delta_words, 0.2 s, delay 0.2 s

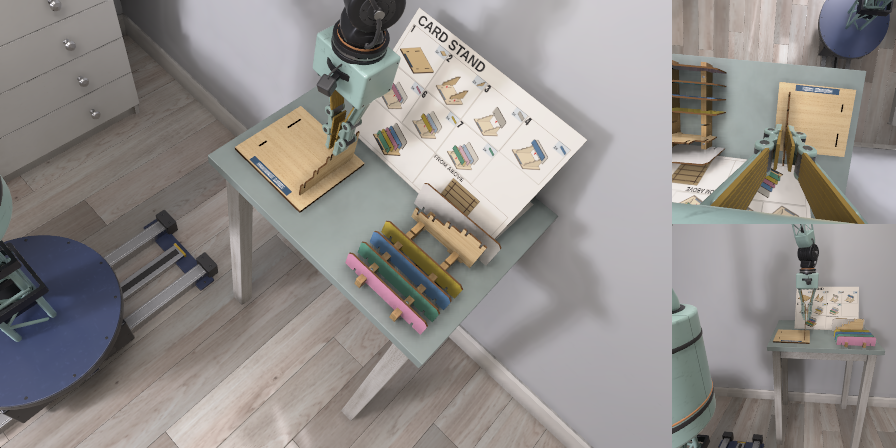R 119 815 665, 0 100 0, -67 0 74, 8. Base. Camera 947, 12 86 50, 99 -14 0

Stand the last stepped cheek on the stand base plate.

R right 63 up 28 near 40 cw 23 open 6 B500500500
